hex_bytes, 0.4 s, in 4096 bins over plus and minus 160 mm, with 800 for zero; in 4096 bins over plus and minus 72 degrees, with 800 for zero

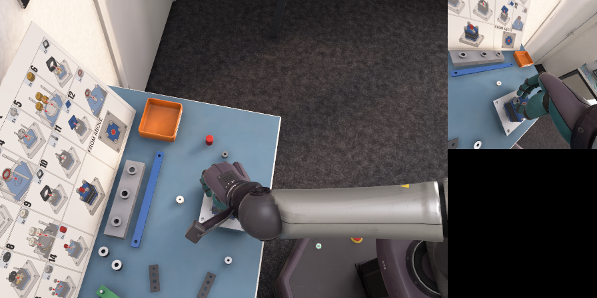R 30 801 262, 0 100 -1, -44 1 90, 17, tips 15 31 125, 24 63 125, 7 62 126, -10 40 66, -22 39 60. Base. Camera 925, 5 91 42, 100 -6 0

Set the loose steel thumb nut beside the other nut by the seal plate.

8017FA8008017F8DA1D24800800800800800800800800800800800800800800800800800800
